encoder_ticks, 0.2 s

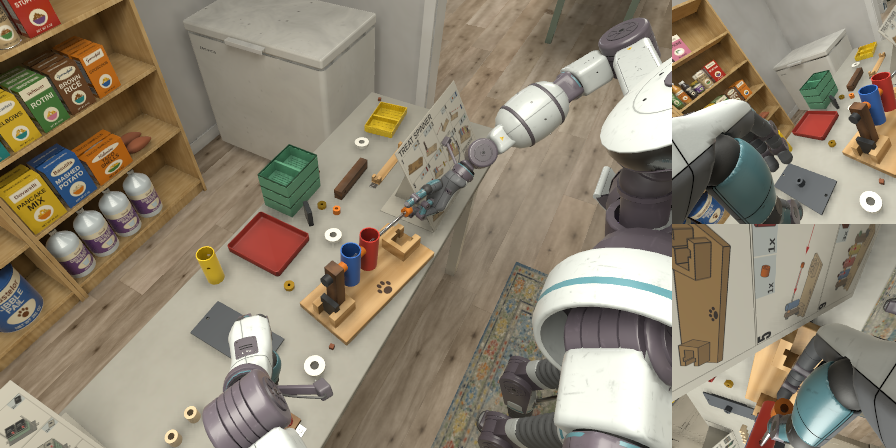R joints 103 78 -121 127 -61 9 -58, 531 -172 961, 42 90 7, 1 7 -100, 10, tips 22 34 153, 24 73 155, 9 56 78. L joints -28 78 57 122 104 -55 -19, 532 435 1151, 15 -15 -98, -77 60 -21, 47, tips 21 -24 153, 33 -91 155, 9 -92 155. Torso joints 508. Base. Camera 208 632 1907, 38 -53 -76, -85 -53 -6
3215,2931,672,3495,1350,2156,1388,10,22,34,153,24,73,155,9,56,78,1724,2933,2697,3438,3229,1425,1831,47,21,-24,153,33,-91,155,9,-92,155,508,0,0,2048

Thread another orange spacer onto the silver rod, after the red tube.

3283,2891,593,3499,1283,2115,1478,0,24,49,150,26,59,151,9,56,78,1723,2934,2695,3436,3230,1426,1830,47,21,-24,153,33,-91,155,9,-92,155,508,0,0,2048
